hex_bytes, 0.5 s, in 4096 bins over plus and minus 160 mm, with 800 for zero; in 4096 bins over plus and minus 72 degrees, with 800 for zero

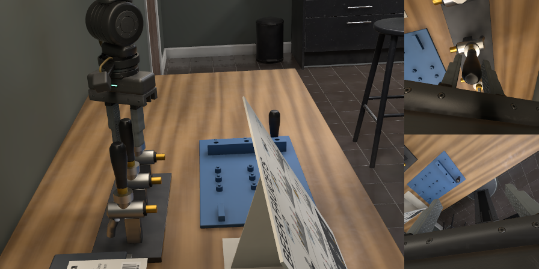R 98 41 1326, 0 100 0, 36 0 93, 110. L -152 388 892, 0 100 0, -91 0 42, 34. Camera 552, -2 40 92, 100 5 0

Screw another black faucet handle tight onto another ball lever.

80080080080080080000080C8008007FE7FC19FB0D
